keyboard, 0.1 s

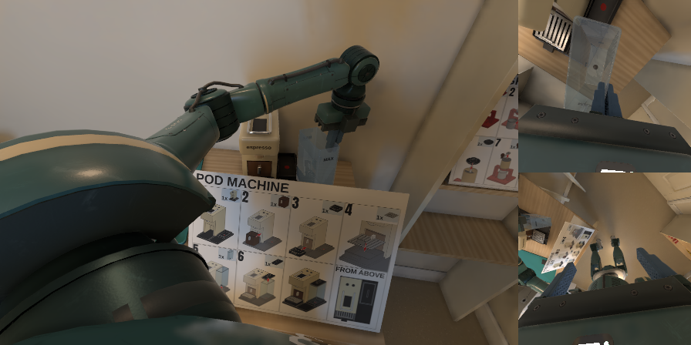R 335 -45 110, 0 100 0, 64 0 -77, 110. L 189 364 519, -3 99 10, 96 0 26, 3. Base. Head 50 41. Camera 586, 0 66 75, 100 0 0

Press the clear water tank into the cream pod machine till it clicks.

L> a5 f3 w21 i1 e5 x3
